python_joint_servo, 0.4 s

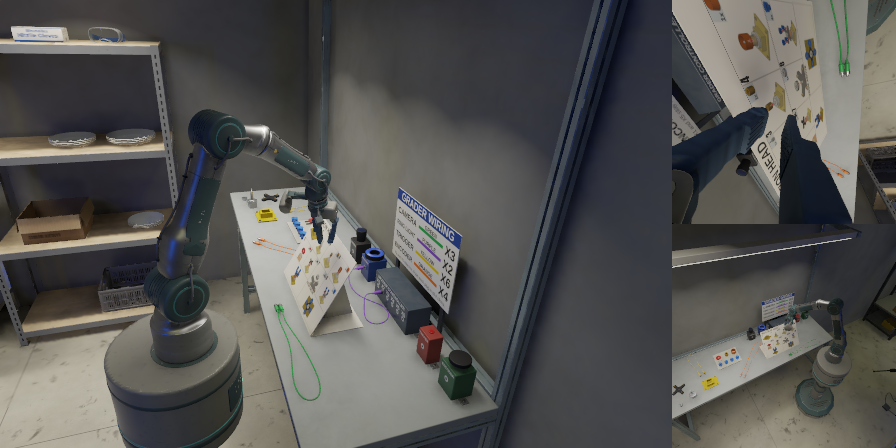R joints -45 17 108 6 43 -34, 399 394 280, 11 20 -97, -96 26 -5, 21. Torso joints 281. Base. Camera 391 -910 957, 4 90 -43, 100 -3 3
arm.servo_j([-0.788, 0.290, 1.891, 0.098, 0.744, -0.590])
arm.gripper.move(0.021)
torso.move(0.281)
base.move(0.000, 0.000, 0.000)

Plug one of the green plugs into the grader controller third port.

arm.servo_j([-0.869, 0.370, 2.005, 0.144, 0.679, -0.819])
